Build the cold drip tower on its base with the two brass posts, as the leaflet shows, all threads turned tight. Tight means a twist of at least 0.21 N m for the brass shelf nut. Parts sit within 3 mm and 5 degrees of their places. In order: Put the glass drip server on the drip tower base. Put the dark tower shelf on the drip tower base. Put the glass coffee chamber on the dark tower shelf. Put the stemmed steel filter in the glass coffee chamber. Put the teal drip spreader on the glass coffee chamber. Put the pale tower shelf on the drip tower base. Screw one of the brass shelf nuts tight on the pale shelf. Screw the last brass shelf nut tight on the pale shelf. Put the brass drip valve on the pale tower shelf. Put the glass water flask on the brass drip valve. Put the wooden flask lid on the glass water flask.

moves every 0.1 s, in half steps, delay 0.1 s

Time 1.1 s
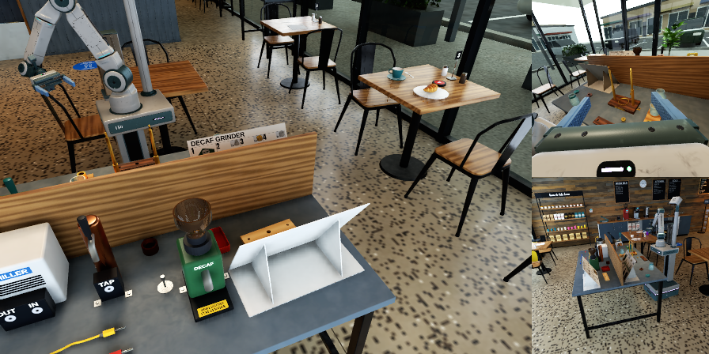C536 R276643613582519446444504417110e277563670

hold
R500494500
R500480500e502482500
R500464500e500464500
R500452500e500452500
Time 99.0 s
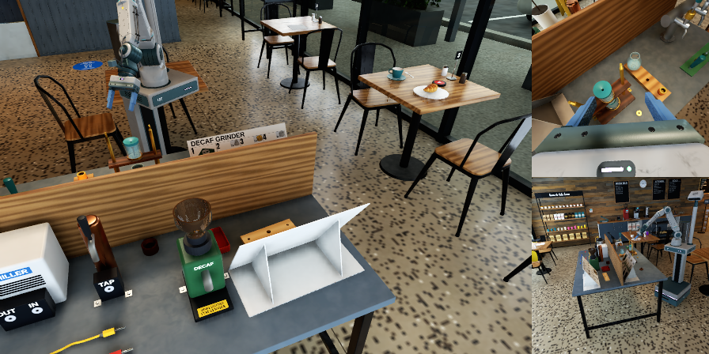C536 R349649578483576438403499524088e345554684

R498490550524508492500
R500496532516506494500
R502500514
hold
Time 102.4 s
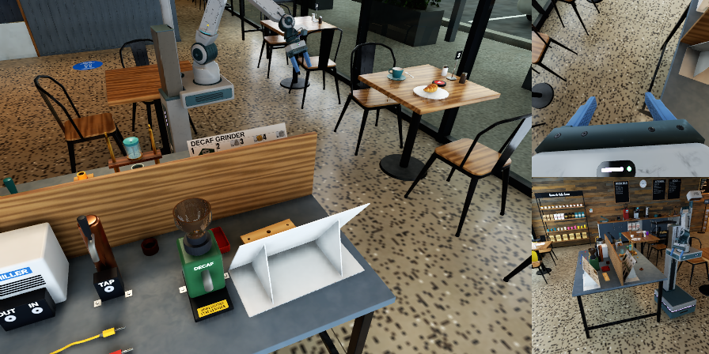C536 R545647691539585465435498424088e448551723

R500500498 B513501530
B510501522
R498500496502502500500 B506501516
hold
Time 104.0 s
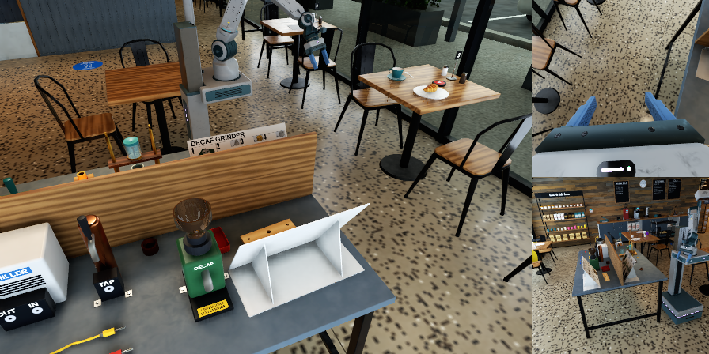C536 R568647696536586463430499429088e474551735

R500500498 B555496435
B558495434
B561495431
B564494428
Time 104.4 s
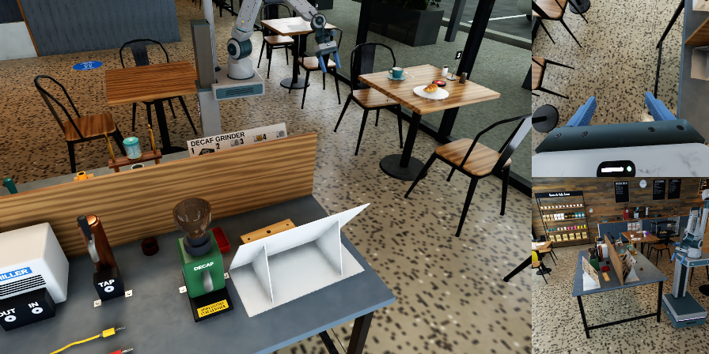C536 R578647681530586458419499441088e492551735

B567494428
B570493426
B572493425
B574493424
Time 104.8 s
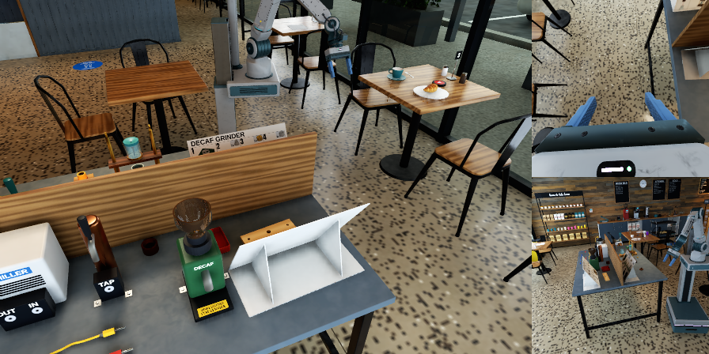C536 R587647660520586452409499459088e514551730

B576493424
B577493423
R500502498 B578493421
B579493420
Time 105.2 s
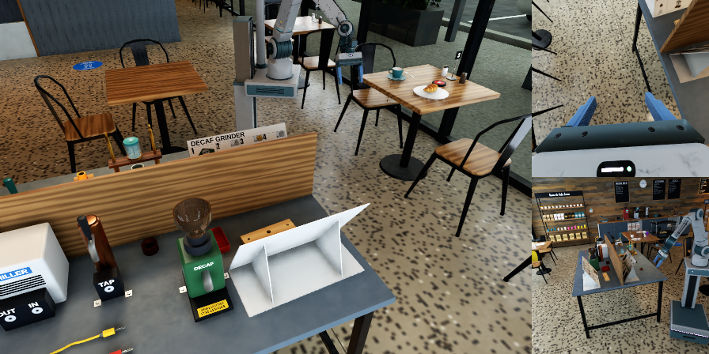C536 R592647635509586449402499481088e537551720

B580493419
B580493419
B580493419
B579493418
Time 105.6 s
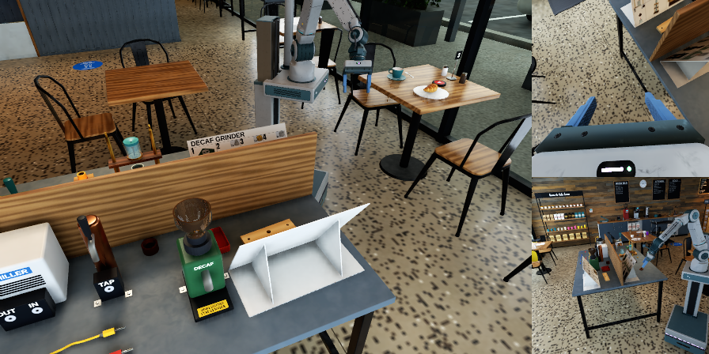C536 R593647608496586448400499505088e559551704

B579493419
B578493420
B577493422
B576494424
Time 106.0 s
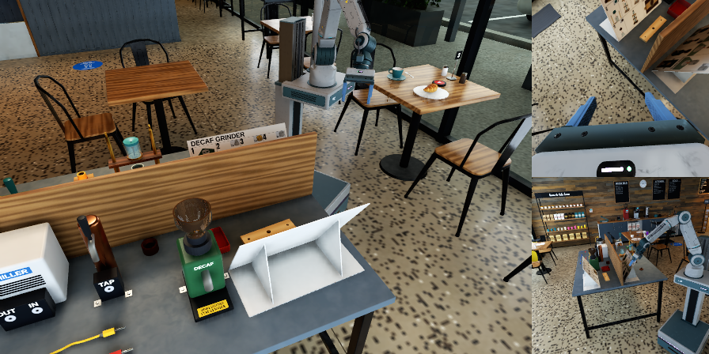C536 R586647582484586451404499529088e576551684

B574494427
B572495429
B570495430
B568495434
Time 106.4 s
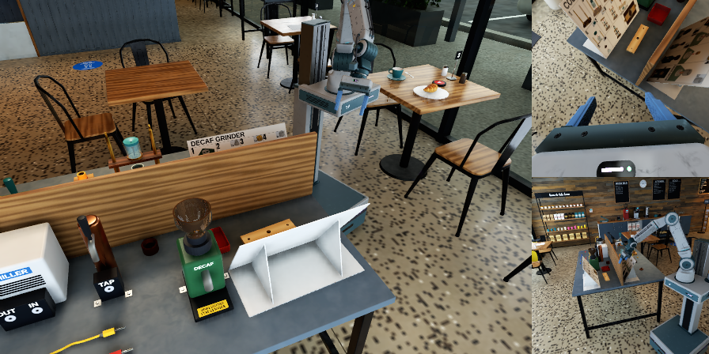C536 R573647560473586456413499550088e587551661

B565496435
B562496439
B559497443
B556497445
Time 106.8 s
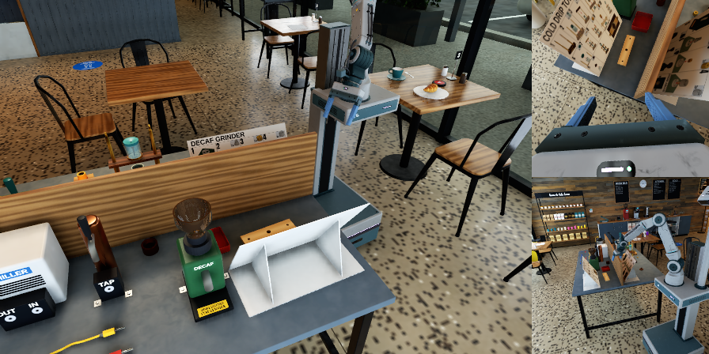C536 R559647543465586462425499566088e593551639

B552497450
R500498500 B549498452
B545498458
R502500500 B541499462
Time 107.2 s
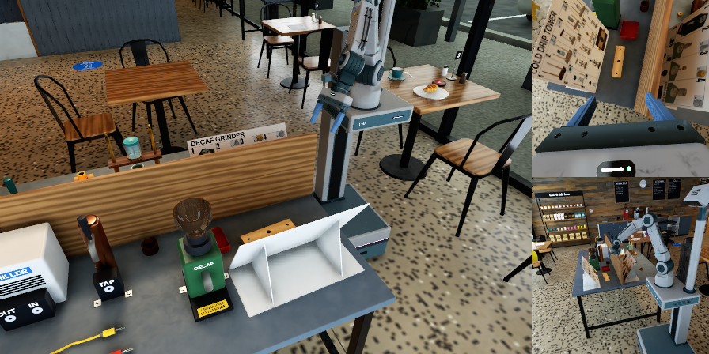C536 R545647532459586468437499578088e594551621

B536499465
B532499469
B528499473
B524500479
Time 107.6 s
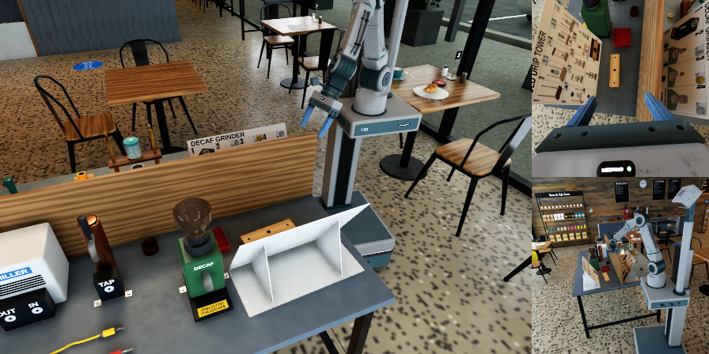C536 R535647525456586473446499584088e593551608

B519500484
R502498500 B514500487
B510500489
hold
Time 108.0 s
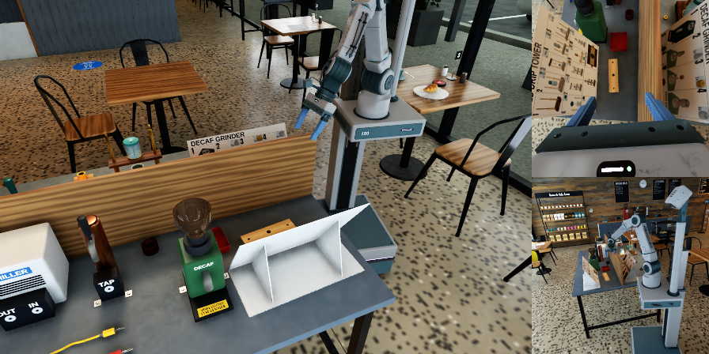C536 R530647521455586475451499587088e593551601

hold
hold
hold
hold
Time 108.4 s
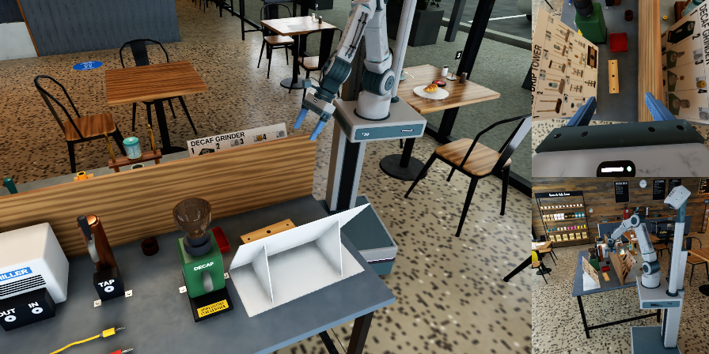C536 R529647520454586476451499587088e593551600

hold
hold
hold
hold
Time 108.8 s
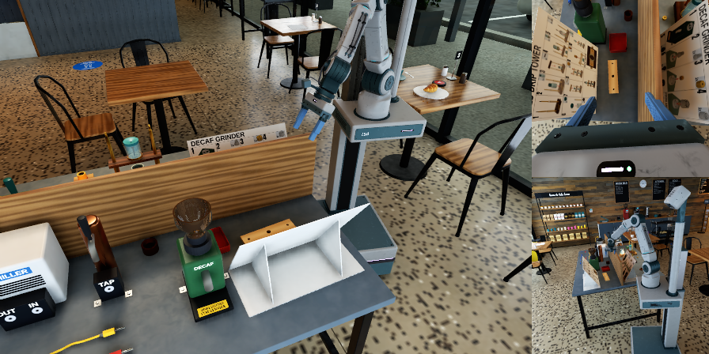C536 R529647521454586476451499587088e593551600

R486530490
R470562478
R456588468
R454592464
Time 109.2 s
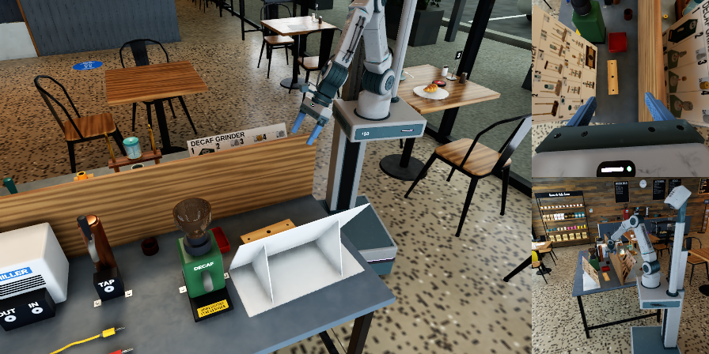C536 R526653519454586476452499588088e589554596

R458594464500500500500
R458596462
R460598462
R462598462
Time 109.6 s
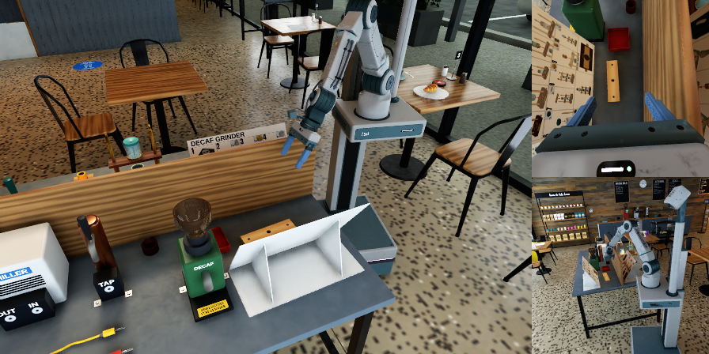C536 R517672511455586476452499587088e579565582

R464598460
R464598458
R464598458
R464596458
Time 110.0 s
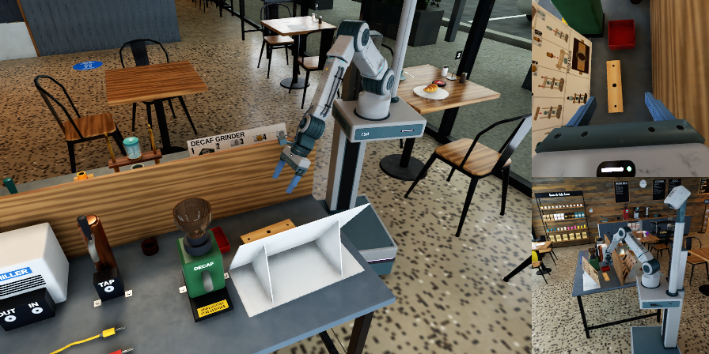C536 R509693503455586476452499588088e571581569

R462596460
R462594460498502502500
R466586464
R472572472
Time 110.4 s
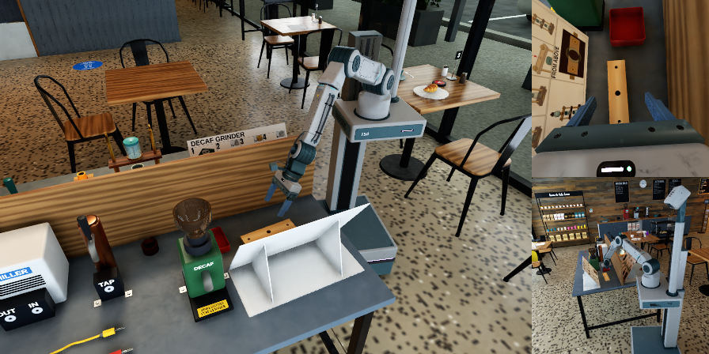C536 R502713495455586476452499588088e565600559

R484542484
hold
R500498498
hold
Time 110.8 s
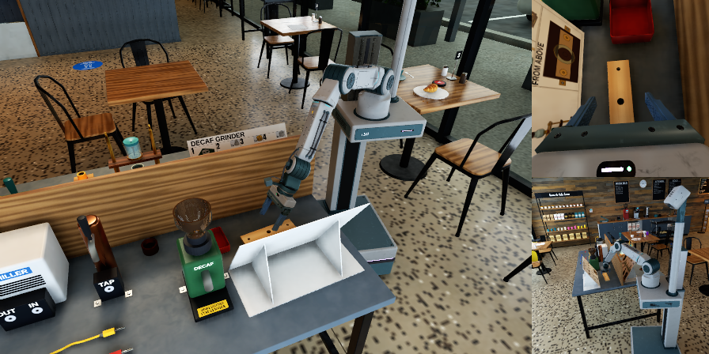C536 R498723491454586476452499588088e562612556

hold
hold
hold
R500520500
R500542498
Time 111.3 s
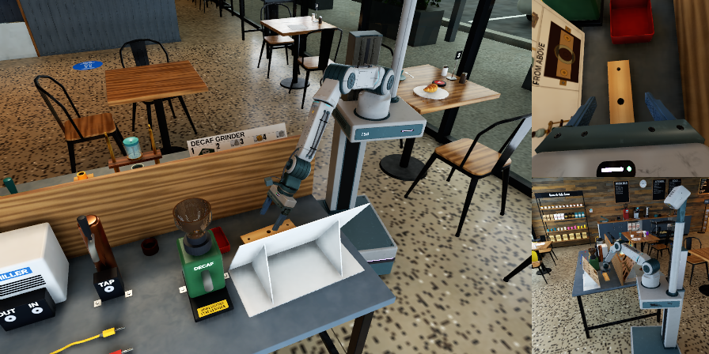C536 R498722491454586476452499588088e562611556

R500552498
R500542498
R502538500500502502500
R502536500
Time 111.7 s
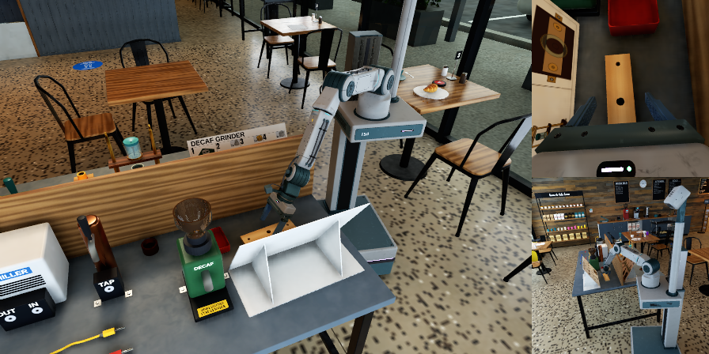C536 R498731490454586476452499588088e562619554

R502524500500500500500
R498508500
hold
R500500500500500500460
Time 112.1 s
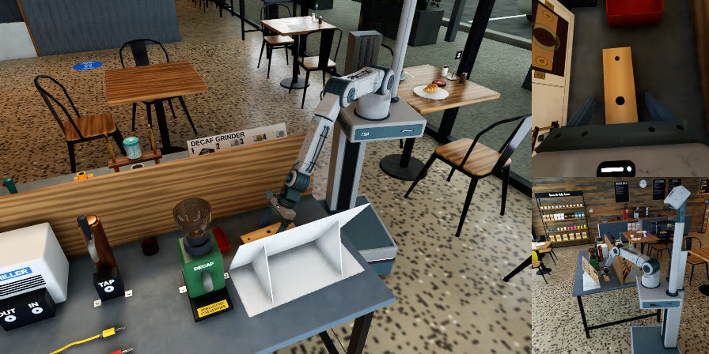C536 R498736490454585476453499588088e563623553

R500500500500500500460
R500500500500500500460
R500500502500500500490
R500500500500500500490
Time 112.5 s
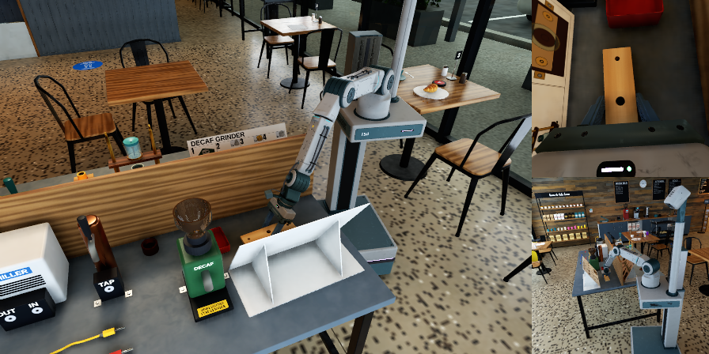C536 R498736490454585476453499588055e563623553

R500500500500500500490
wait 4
R504484502500504500500
R512466504500510500500
R538446506500516500500
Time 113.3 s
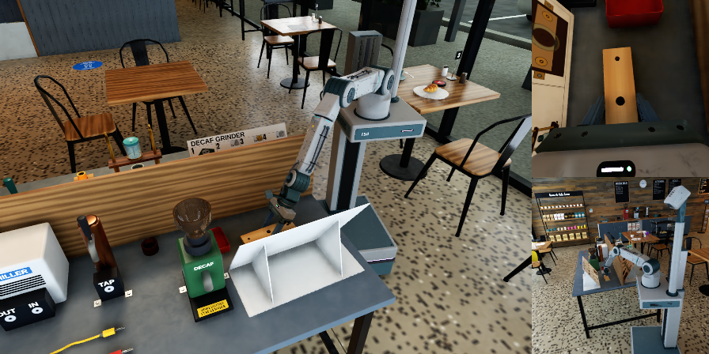C536 R499735490454586477454499589055e563622553

R566436510500520500500
R586432512500518500500
R592432514502514500500
R594434516502510500500
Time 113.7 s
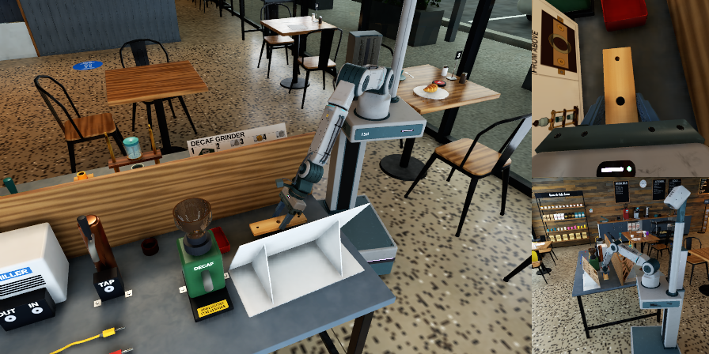C536 R510723492451585482464499593055e575608549

R594436514500508500500
R596438516500506500500
R596438518502506500500
R596438520502506500500
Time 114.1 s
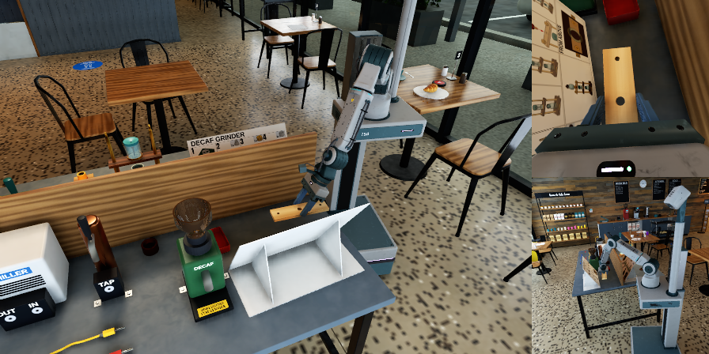C536 R529710496450585485470500595055e592592549

R596440520500506500500
R596440524500508500500
R596442526500508500500
R596442526502506500500
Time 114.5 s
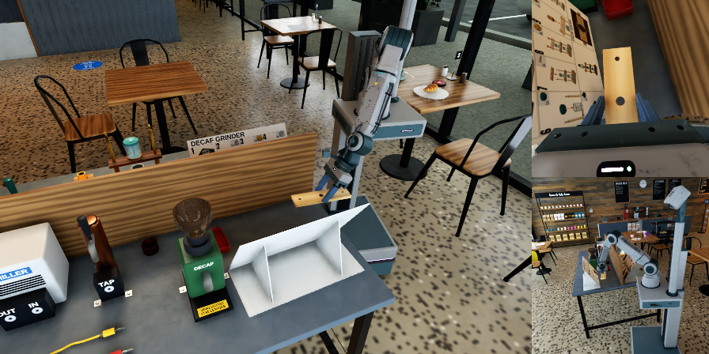C536 R548698500449585487474499597055e606579554

R596442526502506500500
R598442528500506500500
R598442528500506500500
R596442528500506498500
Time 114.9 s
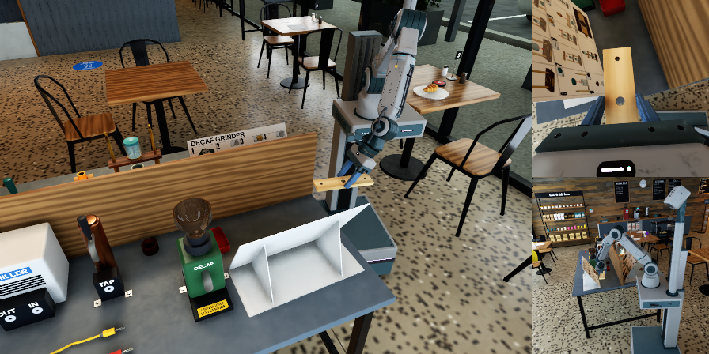C536 R567686506448585489478499598055e618568564

R596442528502506498500
R594442528
R598442526502502500500
R596442526500502500500
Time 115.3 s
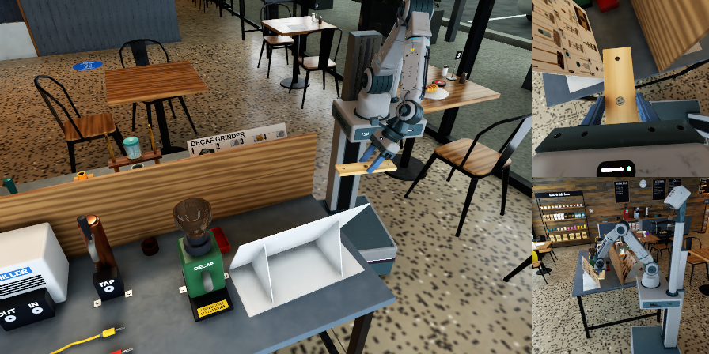C536 R587674512448585491482499598055e625559575

R596442528500502500500
R596440528
R596440526
R596440526
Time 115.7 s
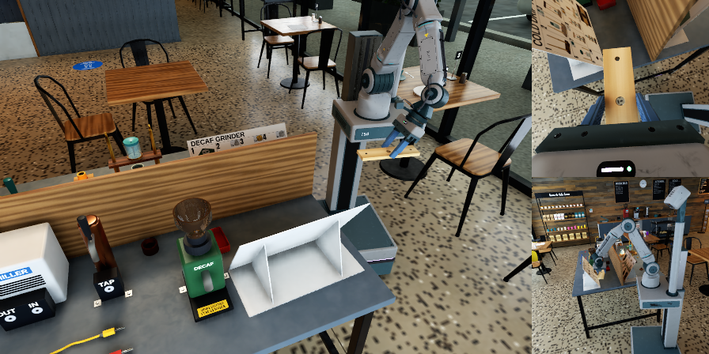C536 R606663518448585491483500599055e629553587

R594442526
R584448524500502500500
R568458518502504500500
R540474510
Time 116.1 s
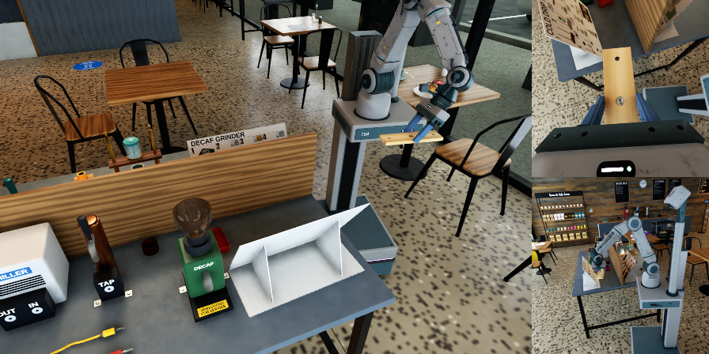C536 R624651523448585491483500599055e632550596

hold
hold
hold
R500500500
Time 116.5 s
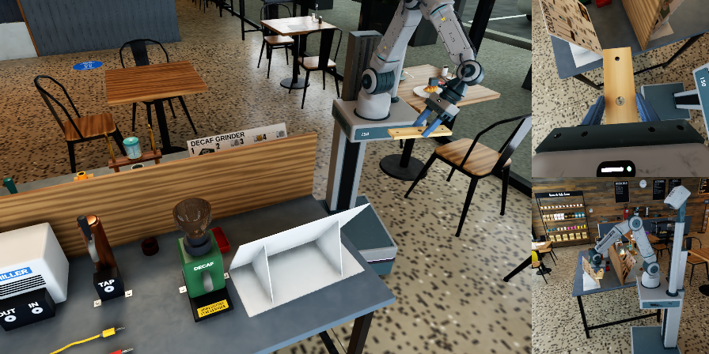C536 R629648524448585493485499599055e633550597

hold
B498500503
R500500500 B494500507
B489500512
B484500518
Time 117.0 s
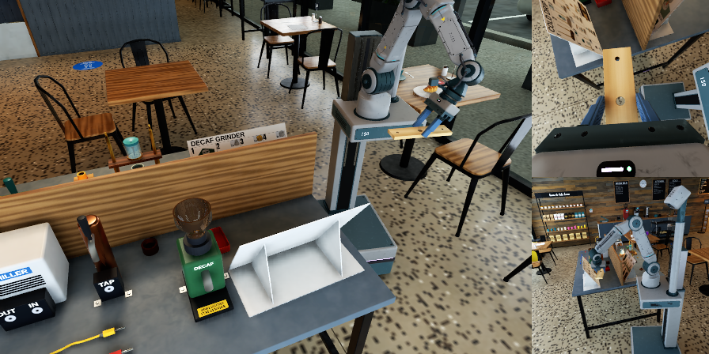C536 R630648525448585493484499599055e633550598

B479500523
B475499528
R502498502 B470499532
B466499536
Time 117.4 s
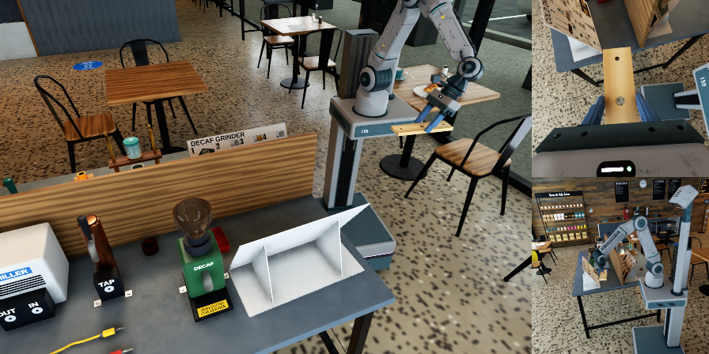C536 R635648534448585490478499598055e634550606

B462499539
B458498545
B454498549
B450497552
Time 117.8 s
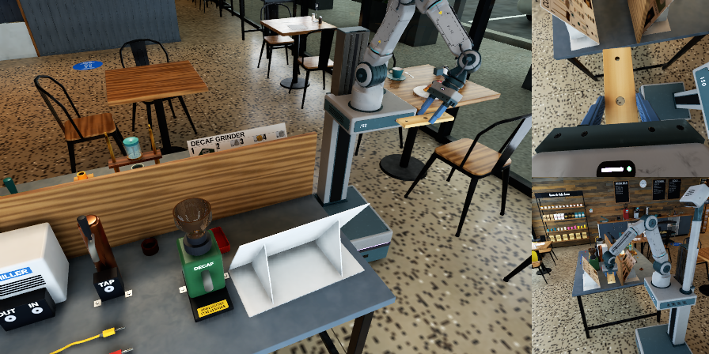C536 R645648551450585484468499595055e635550623

B446497555
B443497560
B440496562
B437496566
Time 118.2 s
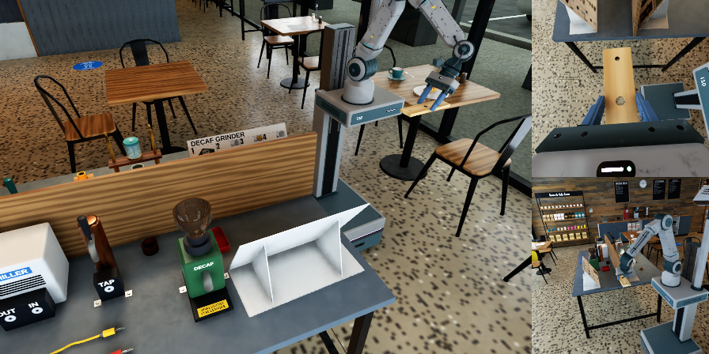C536 R654648578453585476453499588055e633550647

R500500502 B434496569
B431495570
B429495574
B427495576
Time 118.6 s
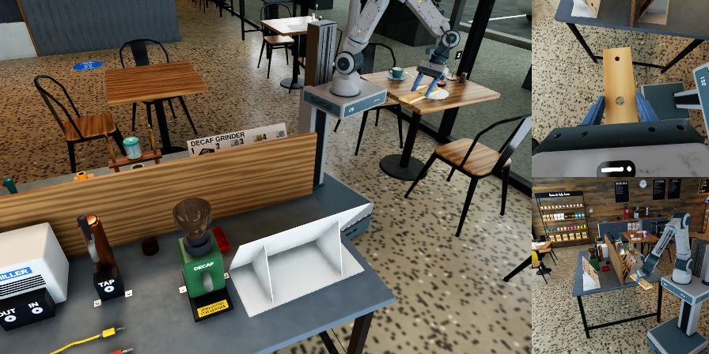C536 R659648613459585467437499577055e625550676

B425494577
R498500498500498498500 B423494580
B422494580
R498498500 B422494580
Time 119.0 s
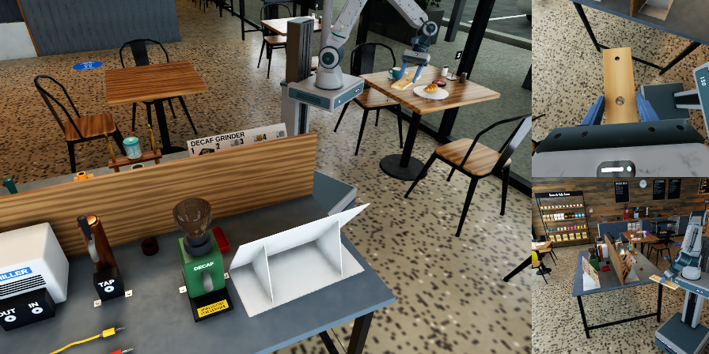C536 R657648653467585459421499561055e609549707

B421493583
B420493583
B420493581
B420494581
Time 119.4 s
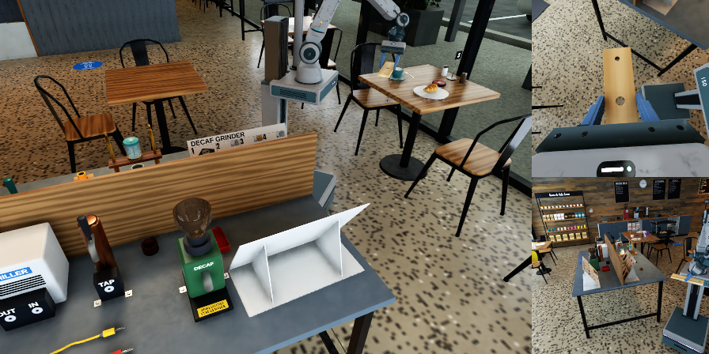C536 R645648694479585452408499540055e585549735

B421493581
B421493581
B422493581
B423494577
